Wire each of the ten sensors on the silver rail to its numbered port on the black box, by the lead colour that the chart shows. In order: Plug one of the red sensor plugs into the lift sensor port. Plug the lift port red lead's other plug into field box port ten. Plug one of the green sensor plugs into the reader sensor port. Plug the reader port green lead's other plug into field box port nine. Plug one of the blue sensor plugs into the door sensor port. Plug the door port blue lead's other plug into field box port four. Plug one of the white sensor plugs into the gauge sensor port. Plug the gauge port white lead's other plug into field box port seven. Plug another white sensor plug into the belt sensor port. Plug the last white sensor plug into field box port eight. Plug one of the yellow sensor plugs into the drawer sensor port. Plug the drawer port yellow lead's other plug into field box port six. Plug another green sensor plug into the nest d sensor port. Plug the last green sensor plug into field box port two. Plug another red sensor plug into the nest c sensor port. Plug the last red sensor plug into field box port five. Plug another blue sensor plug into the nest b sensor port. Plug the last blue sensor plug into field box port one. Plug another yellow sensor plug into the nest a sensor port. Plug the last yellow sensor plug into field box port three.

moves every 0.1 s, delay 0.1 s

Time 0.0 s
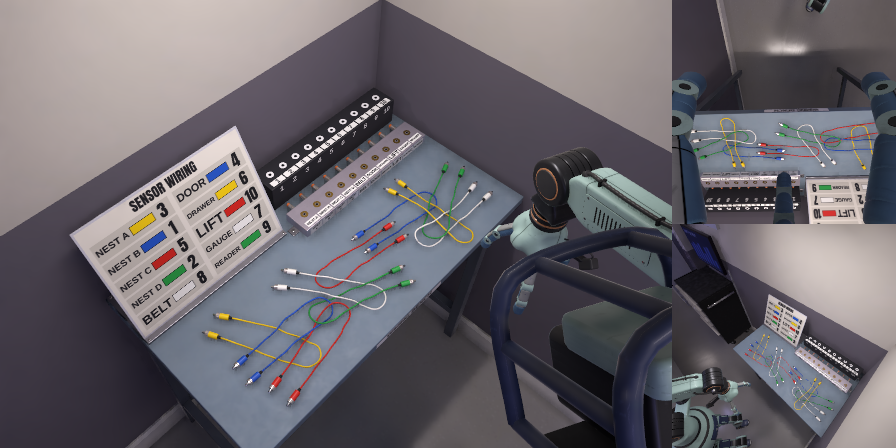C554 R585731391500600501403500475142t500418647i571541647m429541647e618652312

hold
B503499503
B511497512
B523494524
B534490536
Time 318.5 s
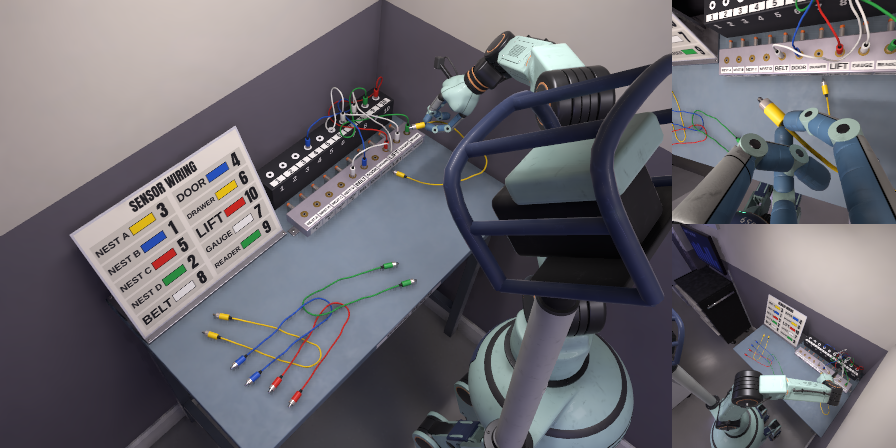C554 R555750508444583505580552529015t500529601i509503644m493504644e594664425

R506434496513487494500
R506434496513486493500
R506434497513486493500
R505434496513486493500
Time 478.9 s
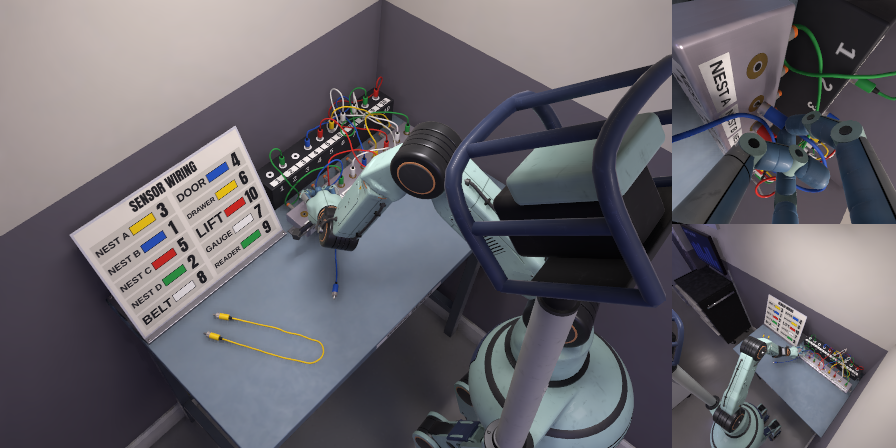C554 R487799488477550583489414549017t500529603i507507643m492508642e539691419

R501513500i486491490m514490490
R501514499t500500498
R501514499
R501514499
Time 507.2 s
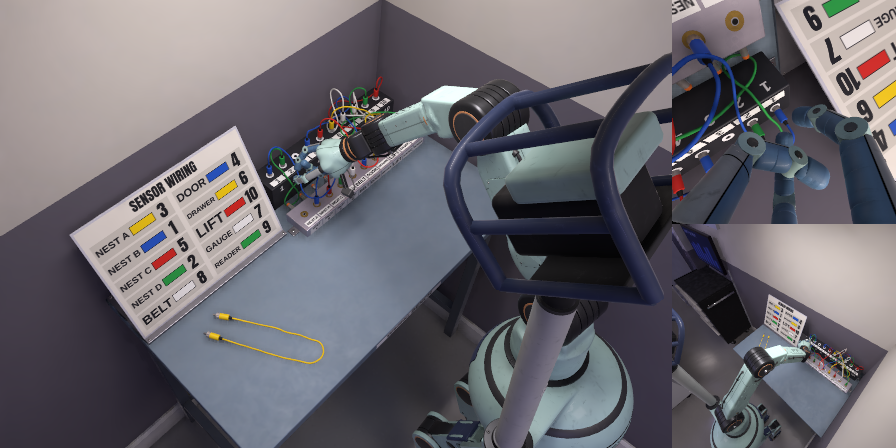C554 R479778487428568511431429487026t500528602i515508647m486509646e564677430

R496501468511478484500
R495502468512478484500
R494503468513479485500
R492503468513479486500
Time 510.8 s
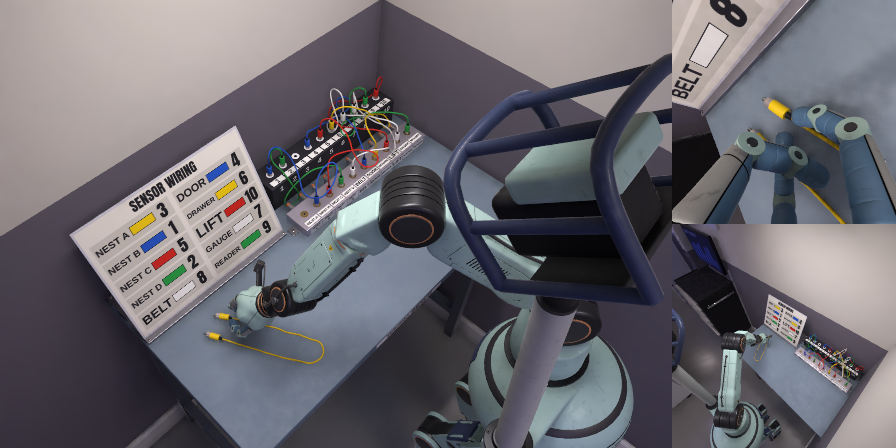C554 R441808407440577524571564472026t500528602i515508647m486509646e530689392

R494509502
R495508501
R497507501
R499506501
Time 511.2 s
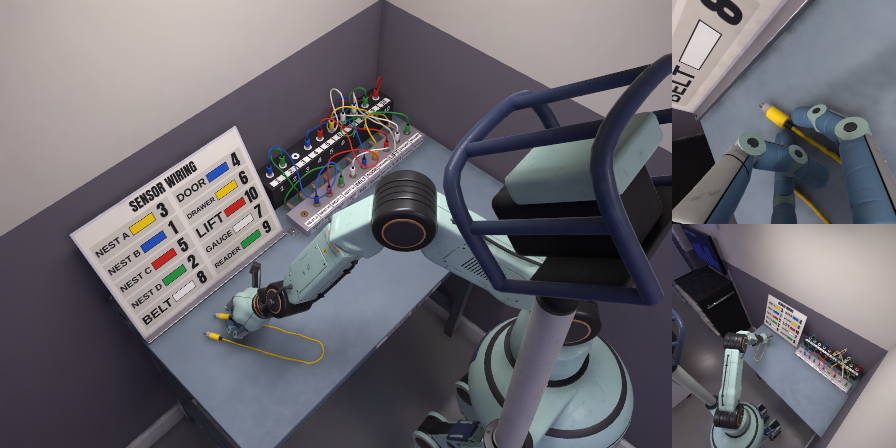C554 R439811408440577523571564472025t500528602i515508647m486508646e528693393

R499507500i500503500m498502501
R499507500i501506502m497506503
Ri502511503m496510504
Ri504515505m495513505
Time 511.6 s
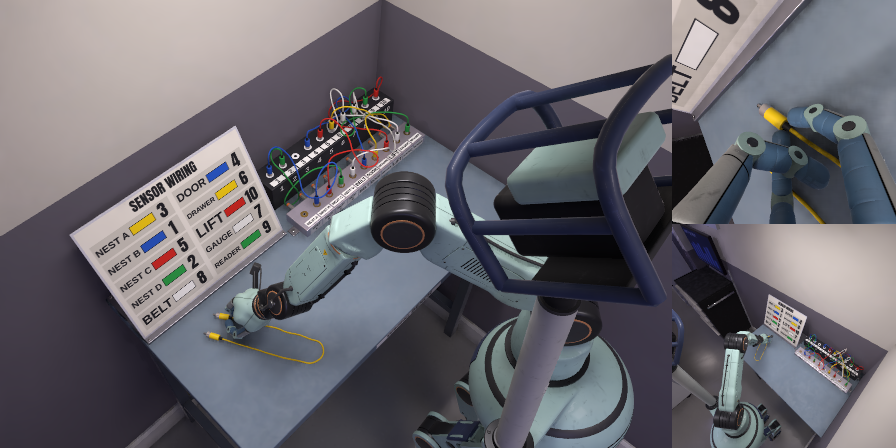C554 R439812408440576524571565472022t500528602i514505645m486505645e527694393

Ri504518505m495516505
Ri504520505m494518505
hold
Ri485492493m514492493
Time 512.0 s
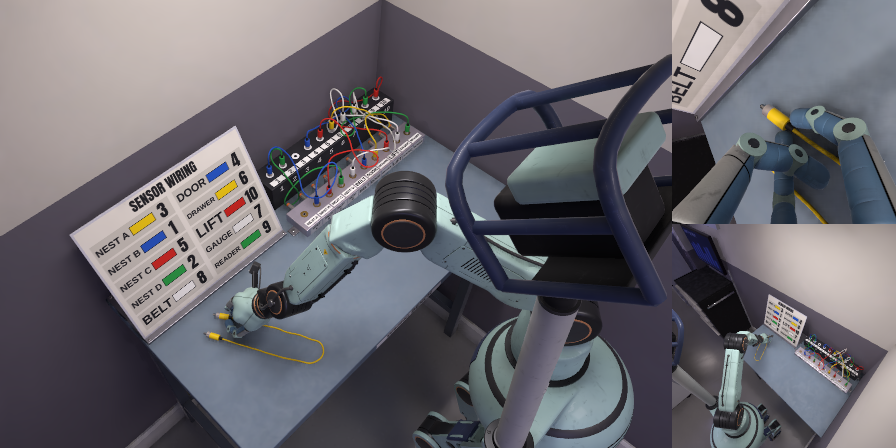C554 R439811408439576524571565472024t500528602i513508646m487508646e527693393

Ri484490490m516490490
hold
Ri491499495m510499495
Ri490500495m510500495
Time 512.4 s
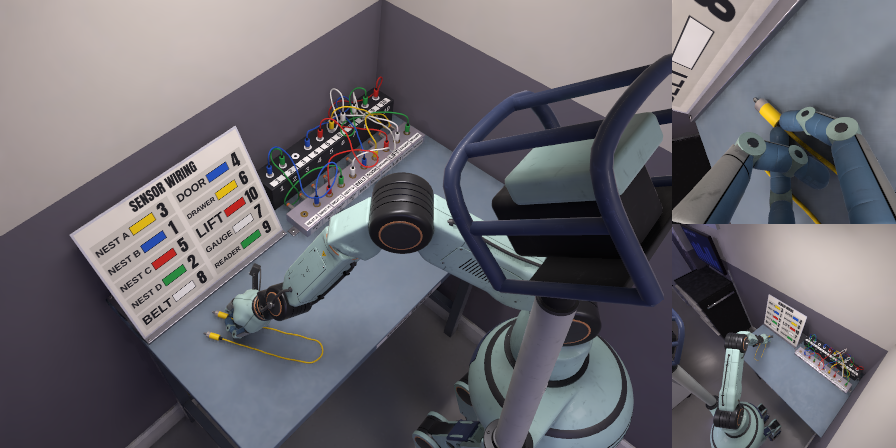C554 R439813408440576523571564472014t500528602i508500642m491500642e527694393

Ri490498495m510499495
Rt500500499i490497494m510498494
hold
hold
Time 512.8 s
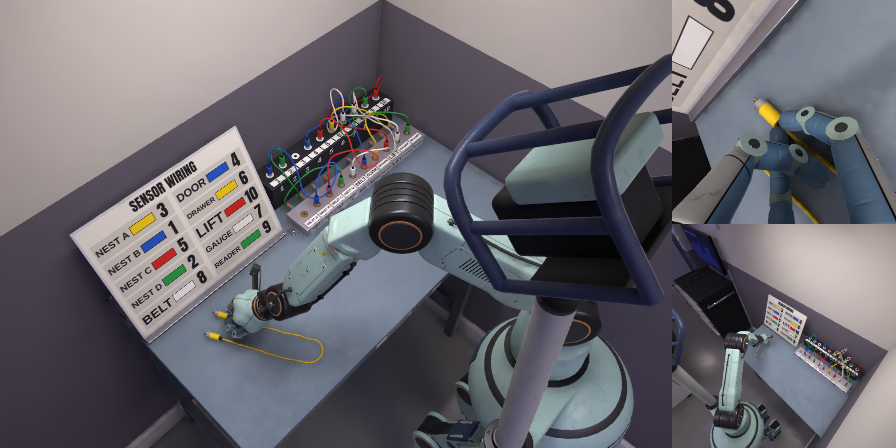C554 R439813408440577523571564472014t500528602i508499642m491499642e527694393

hold
hold
hold
R505488502500500501500
R510475504
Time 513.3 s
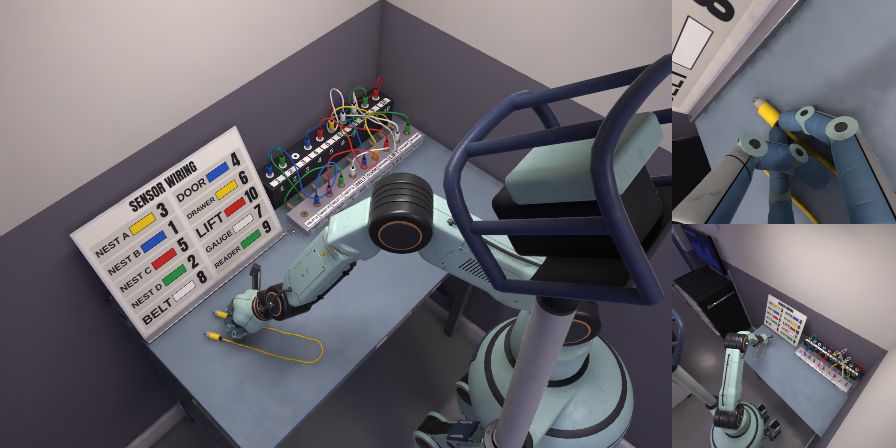C554 R439813408440577523571564472014t500528601i508499642m491499642e527695393

R514466504500501502500
R515462504500502503500
R516455505499504505500
R518449506496507507500
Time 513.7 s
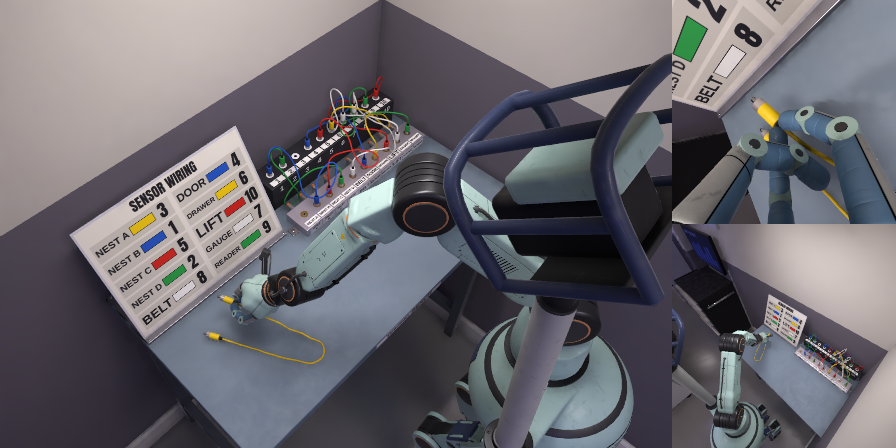C554 R444800410438574524569567471014t500528601i508499642m491499642e535683394

R521445507493511509500
R524443508491514510500
R526443509490514512500
R527443510490514513500
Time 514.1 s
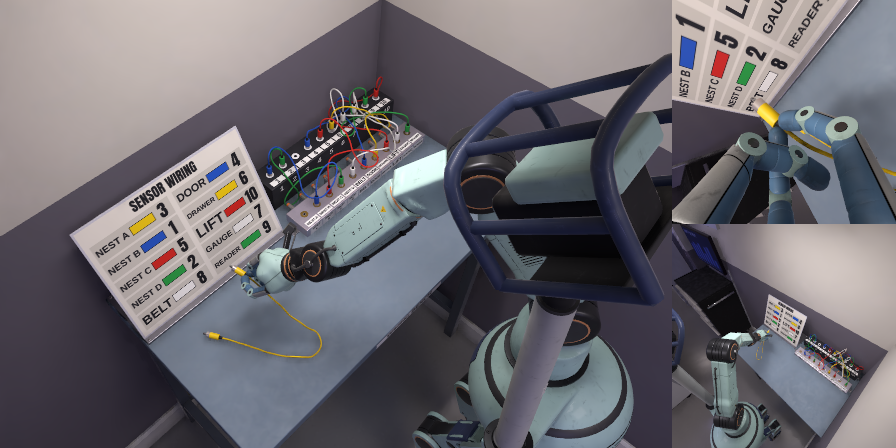C554 R453776413432568527554571455014t500528601i508499642m491499642e553668393

R529443511491515514500
R530443510493517517500
R531444509494519521500
R531444509494521524500
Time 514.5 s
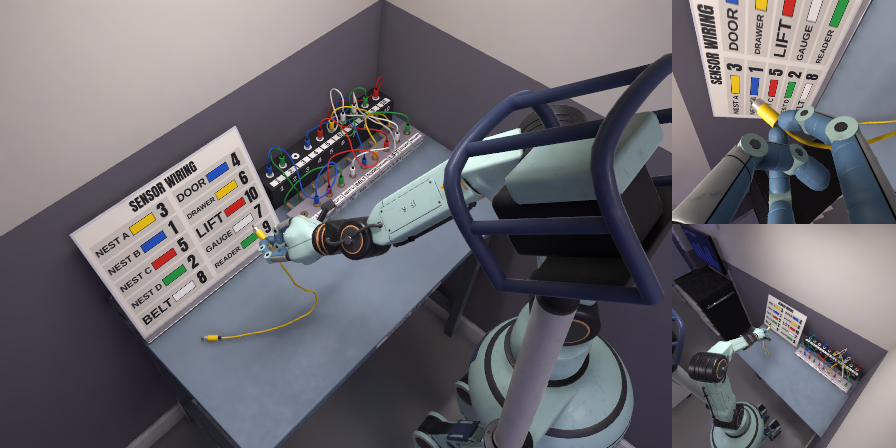C554 R467747418424553537520573435014t500528601i508499642m491499642e577656391

R530444510496521527500
R528444509497520530500
R526444508497519532500
R525443508497518534500
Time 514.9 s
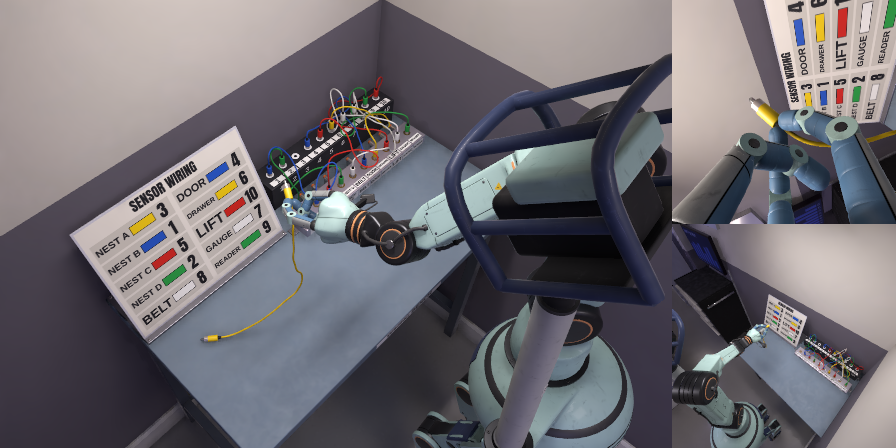C554 R480721422421524557470565430014t500528601i508498642m491499642e596652388

R523442507497516536500
R522442505498514537500
R521444503498513538500
R520448502498512539500
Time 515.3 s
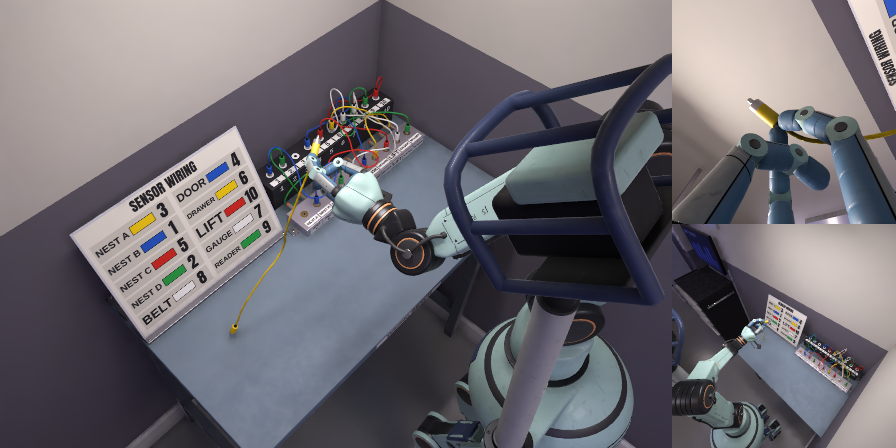C554 R491695426433489573428533439014t500528601i508498642m491499642e603652389

R518457501499510537500
R516469500499507534500
R513486498497503529500
R511503498495499523500
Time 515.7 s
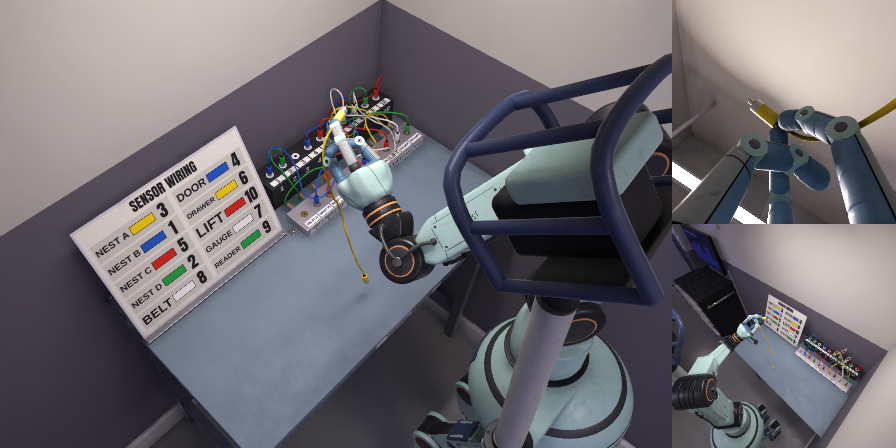C554 R500678426455463581416488448014t500528601i508498642m491499642e599652389

R509522499494496515500
R508537501493494509500
R506549504492494505500
R503557507492495502500
